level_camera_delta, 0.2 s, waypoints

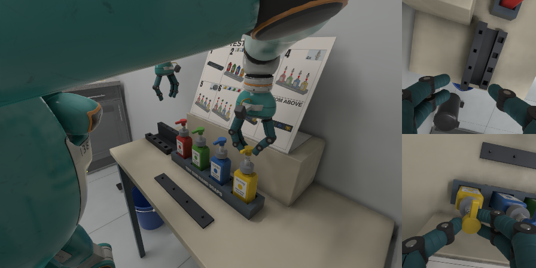R 124 239 404, 1 100 1, -81 0 58, 15, tips 0 -16 145, 12 15 145, -12 17 146. L -151 208 806, 1 100 0, -59 0 -81, 50, tips 0 34 145, 12 -33 146, -12 -33 147. Base. Camera 427, 0 44 90, 100 0 0

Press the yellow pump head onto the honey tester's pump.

R501504499499500501486t500524489i500479490m500482493 L500500500500501500501t500501500i500500500m500499500 B500500500
